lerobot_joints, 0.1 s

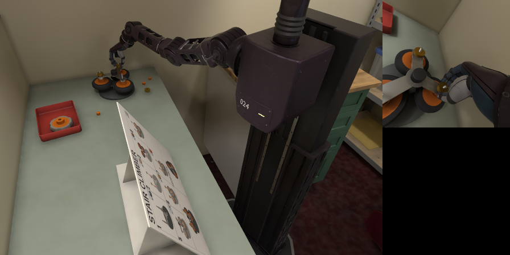R joints -10 61 74 41 39 -64 -24, 165 -780 106, 0 0 -100, 56 -83 0, 20, tips 13 23 105, 20 56 105, 5 55 105, -9 34 55, -18 33 50. Torso joints 707. Base. Camera 629 372 746, -47 -60 -65, -80 61 2
{"j1.pos": -9.9, "j2.pos": 60.9, "j3.pos": 73.8, "j4.pos": 41.1, "j5.pos": 38.5, "j6.pos": -64.4, "j7.pos": -23.7, "grip.pos": 25, "thumb_x.pos": 12.8, "thumb_y.pos": 22.9, "thumb_z.pos": 104.7, "index_x.pos": 19.9, "index_y.pos": 56.3, "index_z.pos": 105.1, "middle_x.pos": 5.3, "middle_y.pos": 55.0, "middle_z.pos": 104.9, "ring_x.pos": -8.6, "ring_y.pos": 33.9, "ring_z.pos": 54.7, "little_x.pos": -18.2, "little_y.pos": 33.0, "little_z.pos": 49.7, "t1.pos": 707.3, "forward.pos": 0.0, "left.pos": 0.0, "turn_left.pos": 0.0}

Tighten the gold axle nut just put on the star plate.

{"j1.pos": -7.8, "j2.pos": 57.3, "j3.pos": 67.8, "j4.pos": 51.0, "j5.pos": 21.6, "j6.pos": -66.8, "j7.pos": 8.6, "grip.pos": 3, "thumb_x.pos": 14.0, "thumb_y.pos": 43.4, "thumb_z.pos": 97.0, "index_x.pos": 19.0, "index_y.pos": 47.0, "index_z.pos": 102.7, "middle_x.pos": 4.4, "middle_y.pos": 47.5, "middle_z.pos": 101.4, "ring_x.pos": -8.7, "ring_y.pos": 33.5, "ring_z.pos": 53.4, "little_x.pos": -17.1, "little_y.pos": 32.9, "little_z.pos": 48.2, "t1.pos": 707.4, "forward.pos": 0.0, "left.pos": 0.0, "turn_left.pos": 0.0}
